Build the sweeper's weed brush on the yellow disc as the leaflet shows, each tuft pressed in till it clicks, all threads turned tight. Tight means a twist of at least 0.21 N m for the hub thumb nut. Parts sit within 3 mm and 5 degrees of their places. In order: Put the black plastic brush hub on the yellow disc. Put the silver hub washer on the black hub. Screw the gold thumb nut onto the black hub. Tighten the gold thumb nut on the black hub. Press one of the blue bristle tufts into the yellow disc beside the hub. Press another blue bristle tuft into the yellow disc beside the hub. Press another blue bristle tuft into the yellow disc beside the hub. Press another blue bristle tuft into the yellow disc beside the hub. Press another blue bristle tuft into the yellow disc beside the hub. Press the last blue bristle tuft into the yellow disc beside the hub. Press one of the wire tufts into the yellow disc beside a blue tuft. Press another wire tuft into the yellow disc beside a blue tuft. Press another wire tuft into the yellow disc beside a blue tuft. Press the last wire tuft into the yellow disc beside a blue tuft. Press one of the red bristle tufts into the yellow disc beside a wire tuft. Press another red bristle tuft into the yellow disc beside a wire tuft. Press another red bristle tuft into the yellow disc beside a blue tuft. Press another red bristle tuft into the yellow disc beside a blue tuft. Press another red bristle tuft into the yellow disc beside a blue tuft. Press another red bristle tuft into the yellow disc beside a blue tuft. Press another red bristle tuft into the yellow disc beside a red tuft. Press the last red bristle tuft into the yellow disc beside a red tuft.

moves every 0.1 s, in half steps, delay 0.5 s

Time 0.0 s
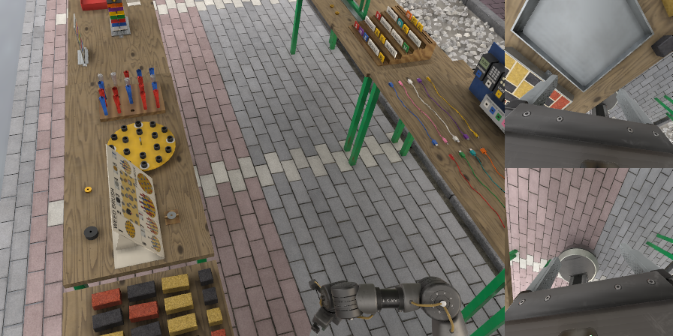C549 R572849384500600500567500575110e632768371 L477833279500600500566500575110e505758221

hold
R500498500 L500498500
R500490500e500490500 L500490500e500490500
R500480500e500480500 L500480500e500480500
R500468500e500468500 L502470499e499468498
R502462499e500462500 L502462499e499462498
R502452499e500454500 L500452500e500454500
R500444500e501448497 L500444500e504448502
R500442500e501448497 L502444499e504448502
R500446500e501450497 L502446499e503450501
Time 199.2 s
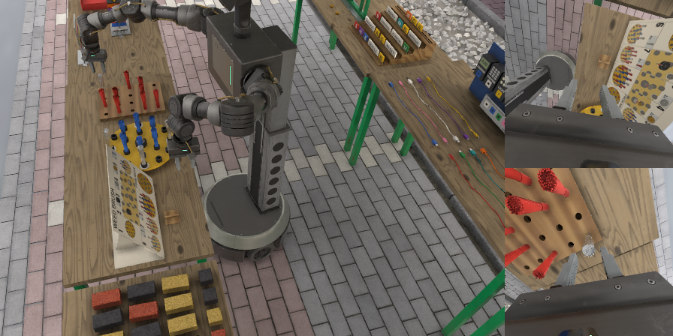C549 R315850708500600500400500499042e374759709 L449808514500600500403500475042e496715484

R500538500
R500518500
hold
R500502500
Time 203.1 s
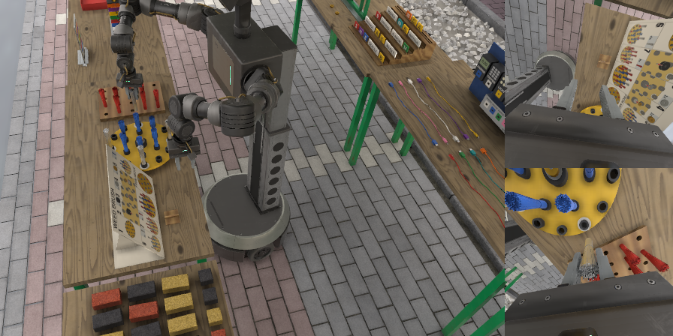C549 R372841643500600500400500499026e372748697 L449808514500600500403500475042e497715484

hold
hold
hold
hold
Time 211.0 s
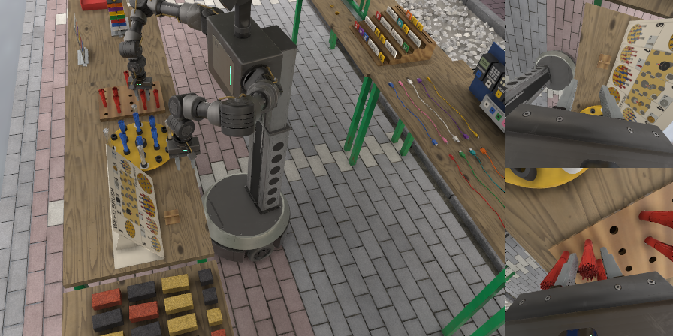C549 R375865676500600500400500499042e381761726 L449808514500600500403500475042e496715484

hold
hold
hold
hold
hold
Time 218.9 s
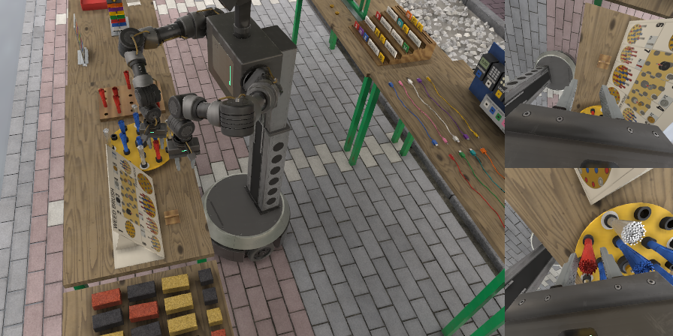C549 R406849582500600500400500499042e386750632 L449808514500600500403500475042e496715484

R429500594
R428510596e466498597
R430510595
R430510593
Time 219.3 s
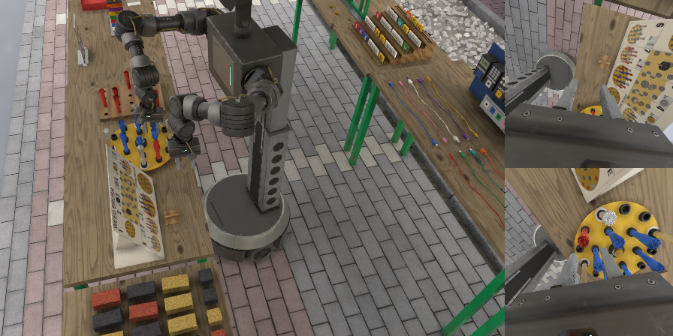C549 R401832589500600500400500499042e382737641 L449808514500600500403500475042e496715484

R430510593
R427512595
R427510595e493504591
R430510595e498500588
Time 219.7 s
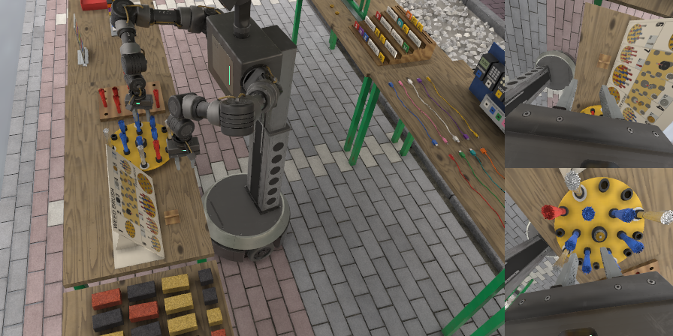C549 R387833608500600500400500499042e375736661 L449808514500600500403500475042e496714484

R430508593e502500583
R432510592e505506580
R430510593e507510576
R430510593e509508567
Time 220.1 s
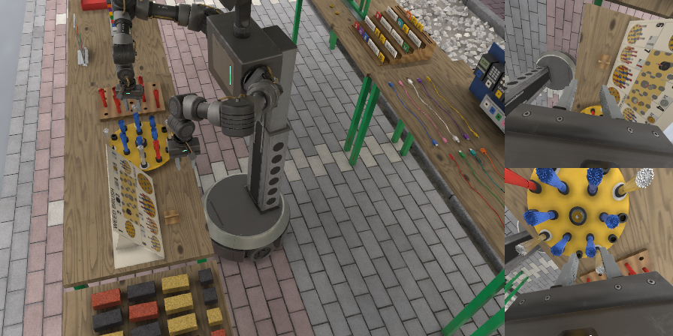C549 R373835626500600500400500499042e372738681 L449808514500600500403500475042e496715484

R429512594e509518565
R430520593e509528560
R436532587e507534550
R455542561e502536527
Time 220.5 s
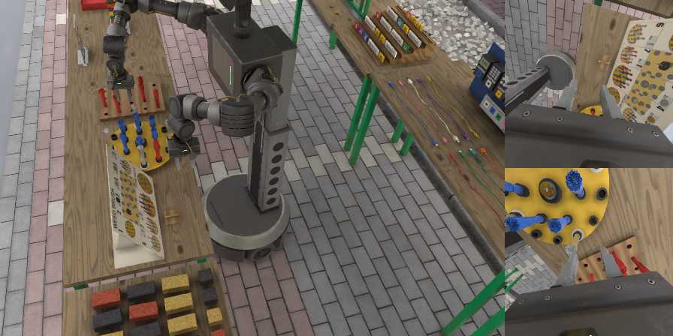C549 R360837645500600500400500499042e373738697 L449808514500600500403500475042e496715484

R473550536e498532504
R489540512e496524493
R497526502
R502512499
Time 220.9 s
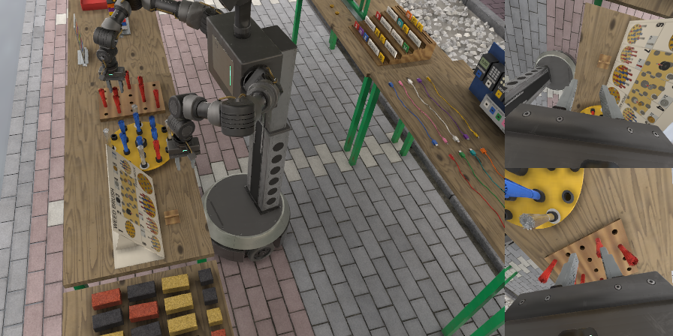C549 R346841663501600499400501499042e375743709 L449808514500600500403500475042e496715484

hold
hold
hold
hold
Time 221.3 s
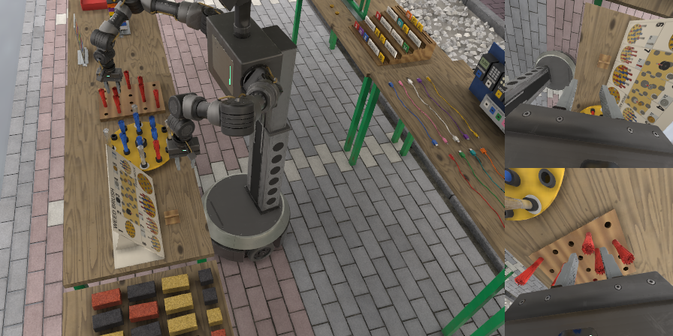C549 R343848668501600500400501499042e375747710 L449808514500600500403500475042e496715484

R502530499
R502558499
R503574501
R500564500
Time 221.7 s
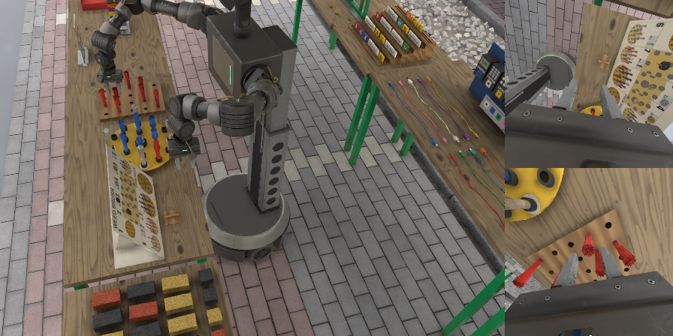C549 R343849668500600500400500499042e375748710 L449808514500600500403500475042e496714484

R500548500e500542496
R500530500e500534500
R501514502500500500500
hold
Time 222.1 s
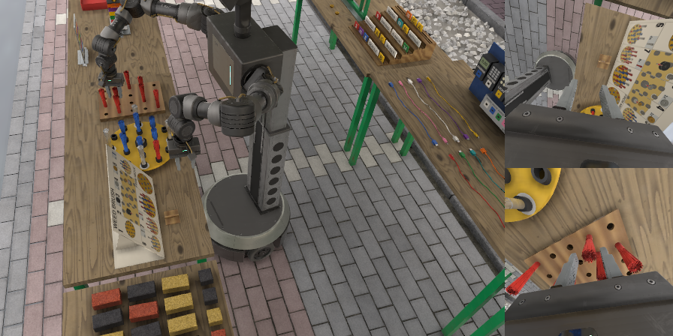C549 R343858668500600500400500499042e374754708 L449808514500600500403500475042e496714484

R500498500
R500498500500500500471
hold
hold
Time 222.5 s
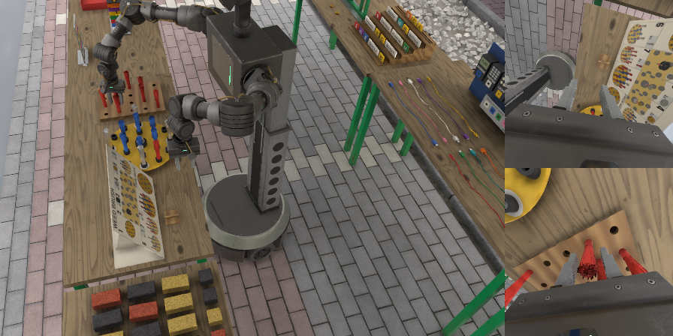C549 R343865668500600500400500499042e374760707 L449808514500600500403500475042e496714484

R500500500
hold
hold
hold
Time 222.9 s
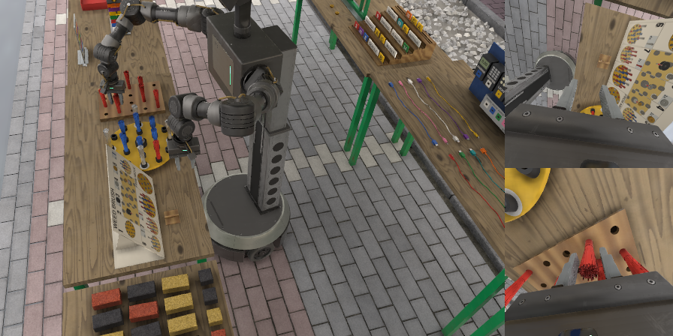C549 R343866668501600500400501499027e374760707 L449808514500600500403500475042e496715484

hold
R501460497
R500418493
R501388476
R509388457e500432488
R510398433
R511412415
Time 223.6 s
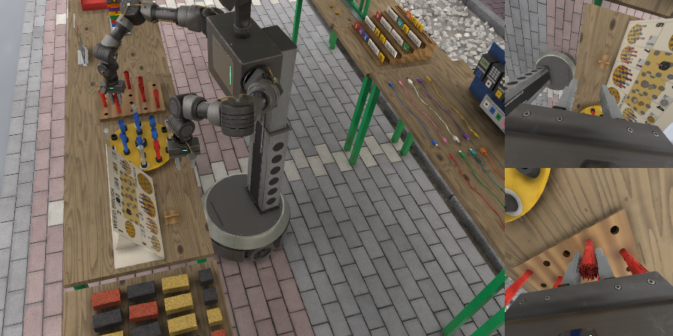C549 R343866668501600500400501499026e374760707 L449808514500600500403500475042e496715484

R513426403
R516438396
R520448389e495464409
R524454386e502456400
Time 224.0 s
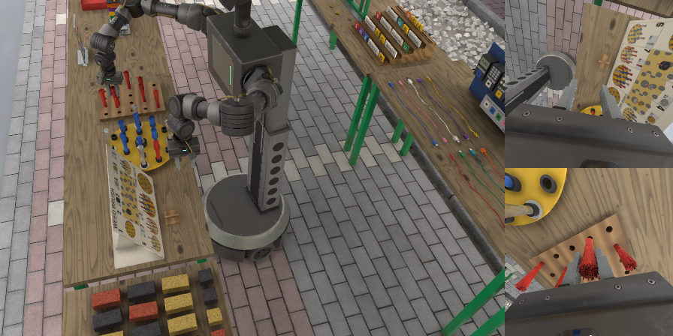C549 R344845662500600500400500499026e374747706 L449808514500600500403500475042e497715484

R529460383e507460397
R532466384e511474399
R536472384e513486400
R540478386e518490400
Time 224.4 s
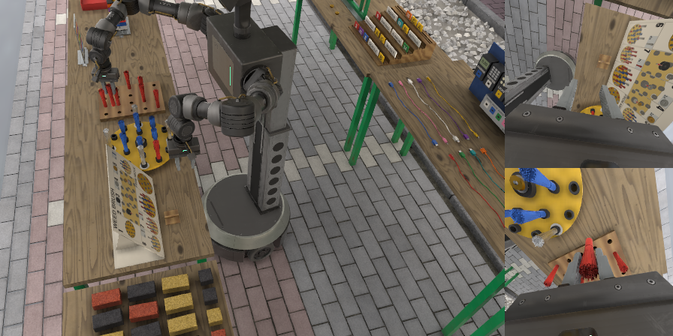C549 R346831643501600500400501499026e372739691 L449808514500600500403500475042e497715484

R545486387e526486397
R550492387e532488396
R554502389e536498398
R555514391e537514400
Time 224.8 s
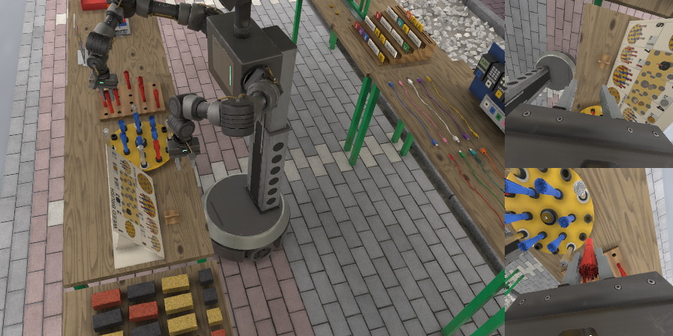C549 R352823620500600500400500499026e374733671 L449808514500600500403500475042e496715484

R554538398e537532404
R548560411
R538586432
R527600453
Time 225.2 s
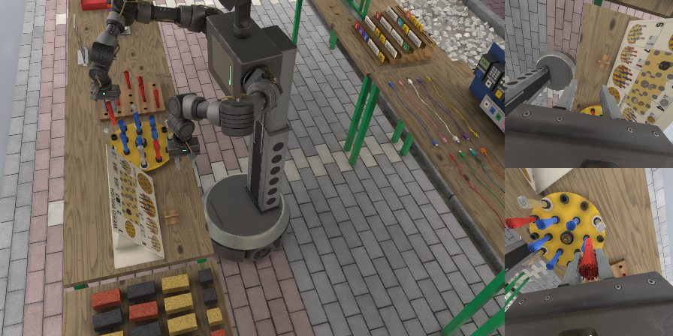C549 R360820597501600500400501499026e379732650 L449808514500600500403500475042e496715484

R515598474
R505578492
R500552500
R499528503
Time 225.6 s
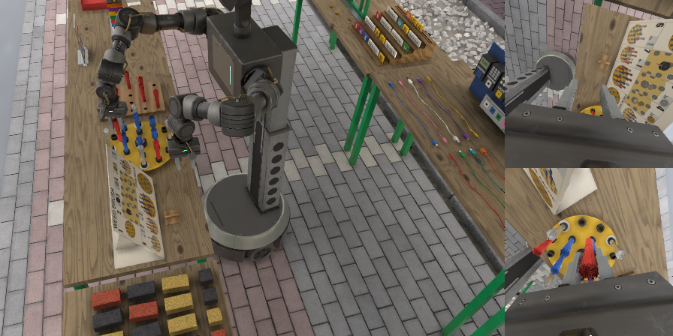C549 R371829578501600501400501499026e386740632 L449808514500600500403500475042e496715484

R500510500
R500504500
hold
hold
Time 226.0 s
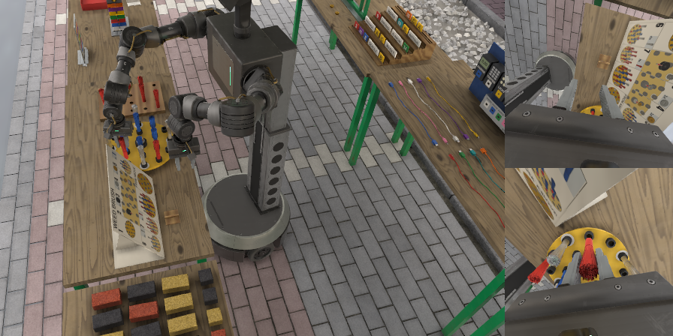C549 R373847573501600500400501499026e388753627 L449808514500600500403500475042e496715484

hold
R501504502
R501510502
R501518502
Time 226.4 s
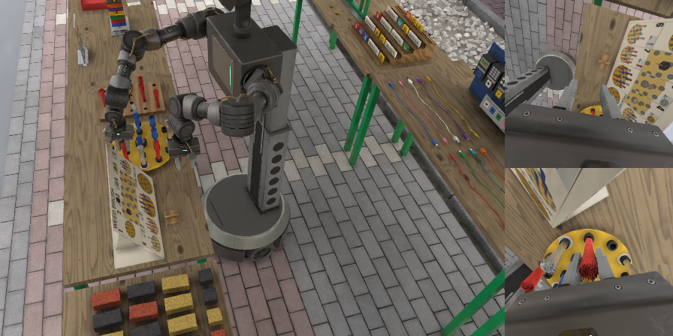C549 R373849573500600500400500499026e388754627 L449808514500600500403500475042e496715484

R501520502
R500520500
R500520500
R500514500
hold
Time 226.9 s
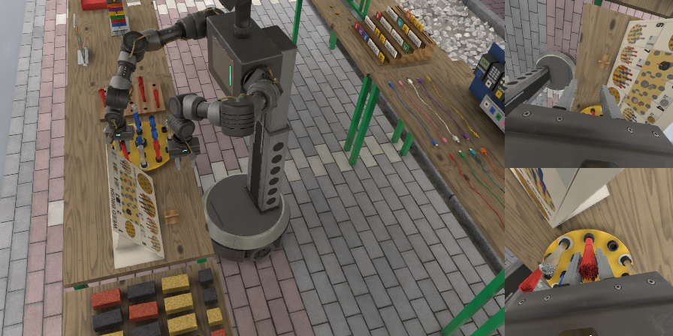C549 R373850573501600500400501499026e388755627 L449808514500600500403500475042e496715484

hold
hold
R500512500
R500524500
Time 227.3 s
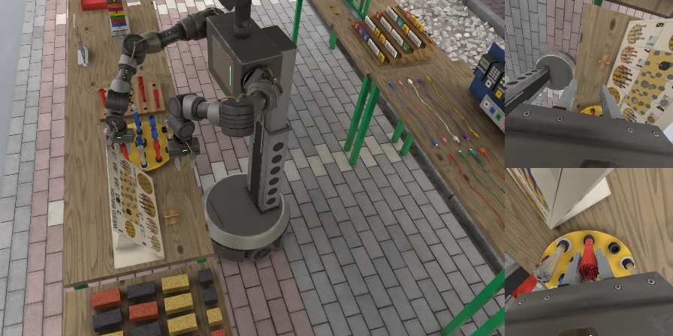C549 R373855573501600500400501499026e389758627 L449808514500600500403500475042e496715484

R501532502
R501532502
R501536502
hold
R501524502
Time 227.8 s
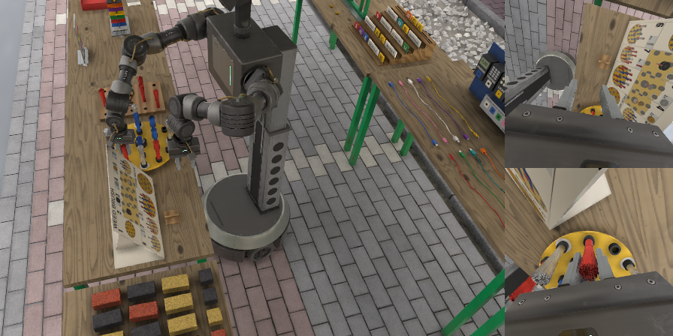C549 R373856573501600500400501499026e389759626 L449808514500600500403500475042e496715484

R501512502
R501502502
R501496502
R501494502
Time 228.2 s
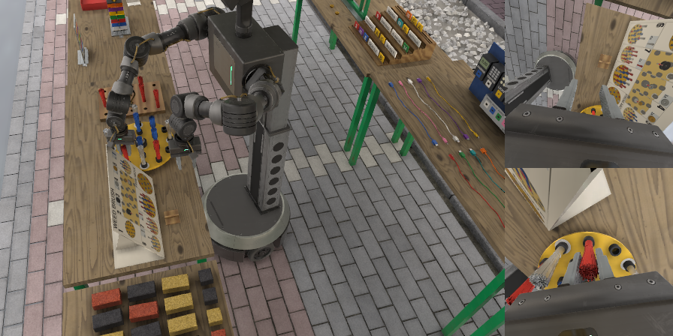C549 R373857573499600499400499499026e389760626 L450807515500600500403500475042e496715484

hold
hold
R501494502502500499516
hold
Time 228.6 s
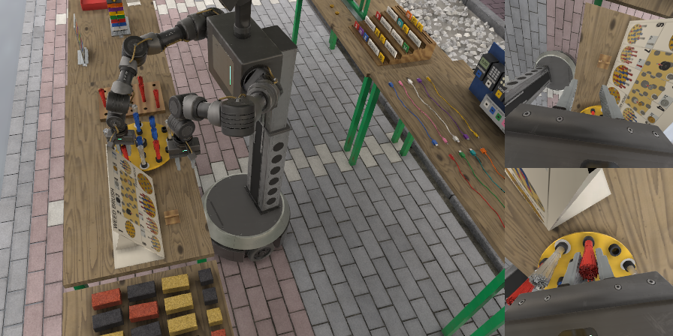C549 R373857573500600499400500499026e389760627 L449808514500600500403500475042e496715484

hold
hold
hold
hold
hold
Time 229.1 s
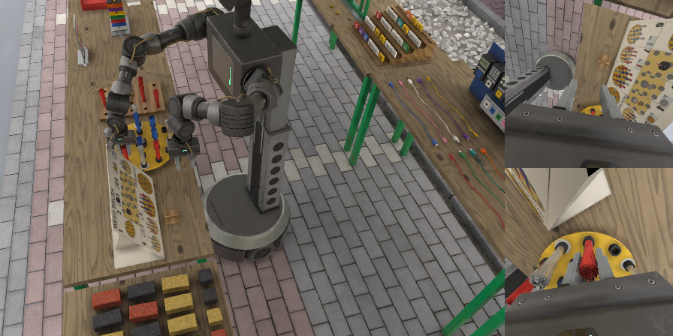C549 R373857573500600500400500499026e389760627 L449808514500600500403500475042e497715484

hold
hold
R502462499
R501422502
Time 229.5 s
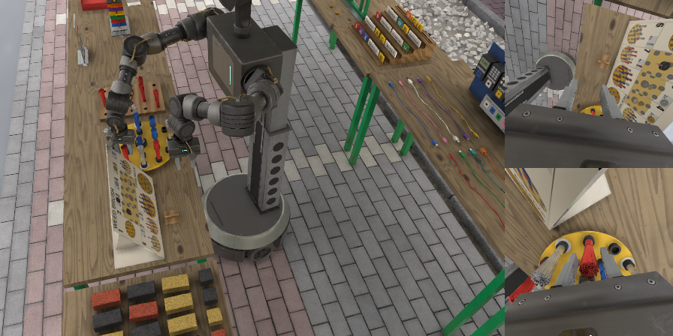C549 R373856573500600500400500499042e389759626 L449808514500600500403500475042e496715484

R499390506
R503390520e483418534
R509416553e470426561
R513450589
R516486613
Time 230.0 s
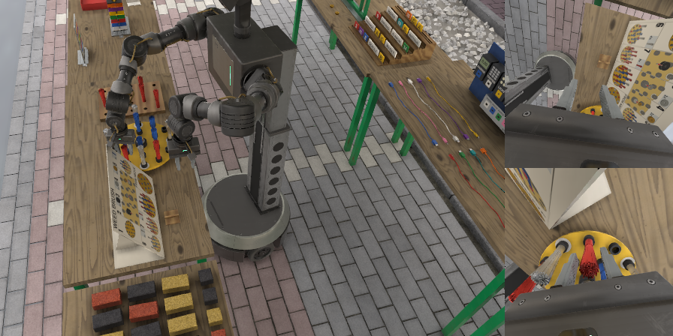C549 R373854573500600500400500499042e389758627 L449808514500600500403500475042e496715484

R515500620
R518510623
R520510619
R521512617
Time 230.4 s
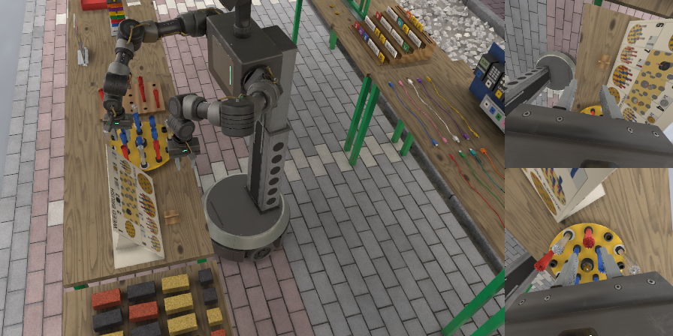C549 R374834577500600500400500499042e385743634 L449808514500600500403500475042e496714484

R520510619e482498608
R517510619e488498606
R517510619e494500607
R519512618e499506609
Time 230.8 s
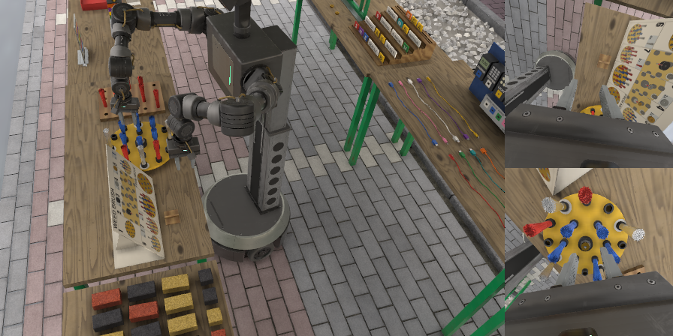C549 R377832600500600500400500499042e376740656 L449808514500600500403500475042e496715484

R520512619e506508612
R519510618
R518508620
R519510618
